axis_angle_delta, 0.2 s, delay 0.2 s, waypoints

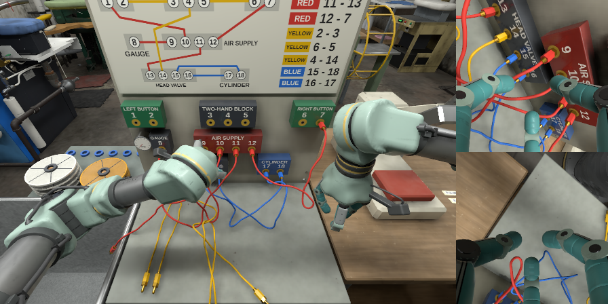R 400 -243 1101, 0 -11 -99, -12 99 -11, 27, tips 0 -21 146, 19 10 146, -19 10 146. L 545 65 1115, 76 1 -65, 64 14 76, 45, tips 0 30 146, 26 -15 147, -27 -15 146. Base. Head 0 40. Camera 111 -3 1533, 76 0 -65, 0 -100 0

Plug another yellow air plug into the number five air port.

right position: -1.2 14.6 -1.6; rotation: 0.04 0.15 -0.99 39.5; gripper: 2.8; index: 0.0 0.1 0.1; middle: 0.0 0.0 0.0
left position: -9.1 11.2 1.2; rotation: -0.45 0.59 0.67 28.1; gripper: 3.2; thumb: 0.0 -0.7 0.0; index: -0.4 0.3 0.0; middle: 0.6 0.3 0.0
base: 0.0 0.0 0.0
head: 0.3 0.0
